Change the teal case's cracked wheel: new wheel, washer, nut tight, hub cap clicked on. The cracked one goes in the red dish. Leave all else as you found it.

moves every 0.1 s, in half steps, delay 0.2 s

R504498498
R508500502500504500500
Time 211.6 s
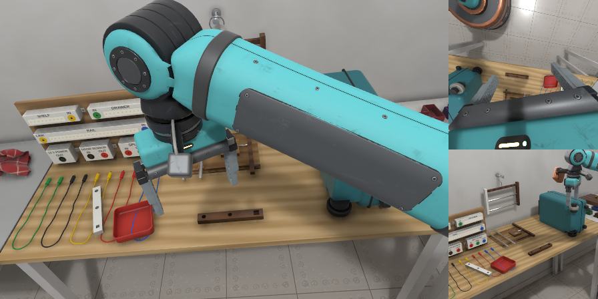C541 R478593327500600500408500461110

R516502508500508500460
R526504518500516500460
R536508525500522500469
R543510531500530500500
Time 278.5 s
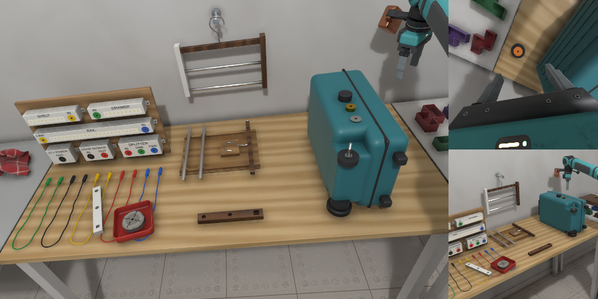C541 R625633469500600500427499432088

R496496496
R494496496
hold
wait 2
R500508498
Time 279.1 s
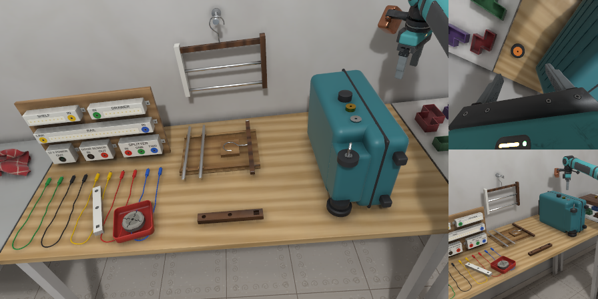C541 R625633469500600500427500432088

R500522500
R502548502
R504574506
R506600510
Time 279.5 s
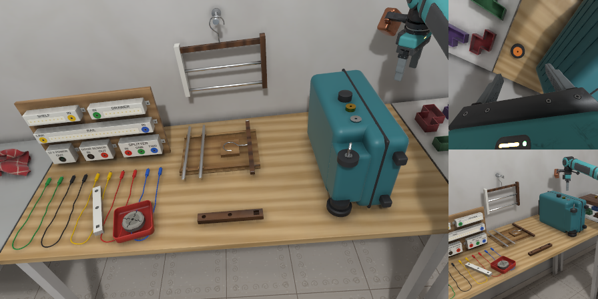C541 R625635469500600500427500432088

R508618512
R508628514
R510632512502502500500
R508628512
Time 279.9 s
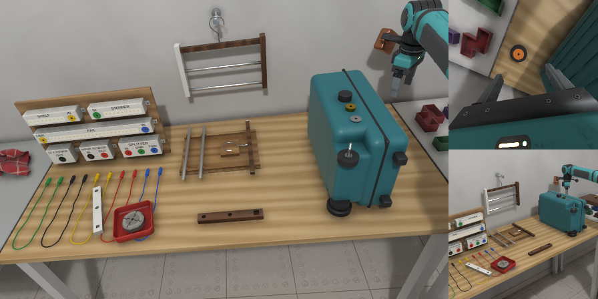C541 R626654471500600499427499432088

R508620510
R506602510
R506582508
R504556504
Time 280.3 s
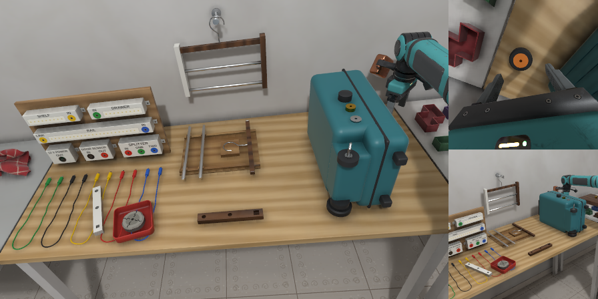C541 R627674473500600500426500433088

R502536502
R500516500
R498504500
R498498498
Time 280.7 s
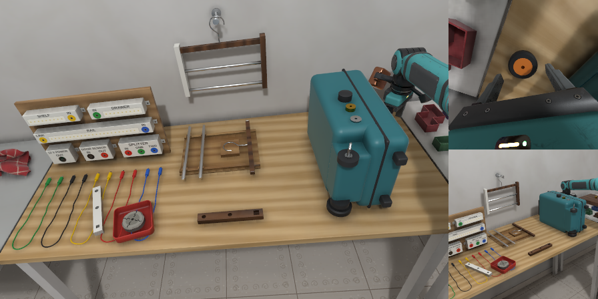C541 R629688475500600500426500433088

hold
hold
R500506496
R500518496500500500494
R500534496
